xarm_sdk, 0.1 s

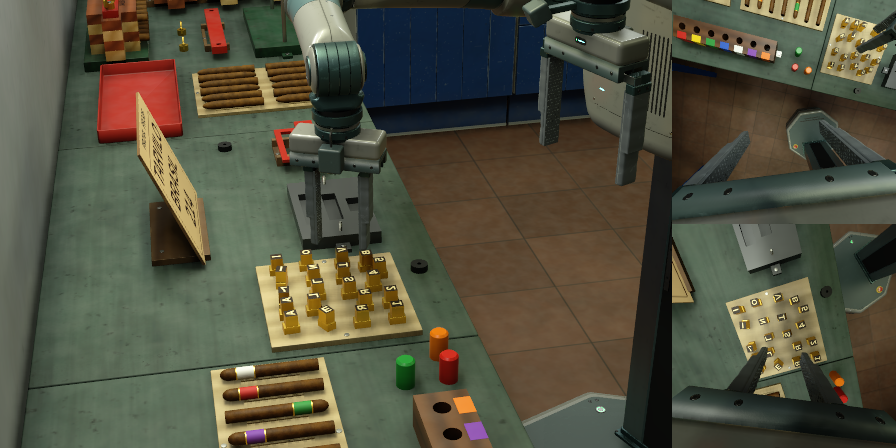R 645 -44 129, 0 -1 -100, -69 72 0, 60. L 460 250 325, 0 0 -100, 0 -100 0, 128. Base. Camera 1361 1184 921, -44 -76 -48, -86 51 -3
right.set_servo_cartesian([644.9, -43.5, 128.8, -179.7, -0.2, -136.4])
right.set_gripper_position(401)
left.set_servo_cartesian([459.5, 249.8, 325.0, 179.9, 0.1, 0.1])
left.set_gripper_position(850)
base.move(0.0, 0.0, 0.0)

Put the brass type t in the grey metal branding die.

right.set_servo_cartesian([635.3, -58.0, 115.9, -180.1, 0.1, -132.4])
right.set_gripper_position(175)
left.set_servo_cartesian([459.7, 249.9, 325.0, 179.9, 0.1, 0.1])
base.move(0.1, 0.1, 0.0)
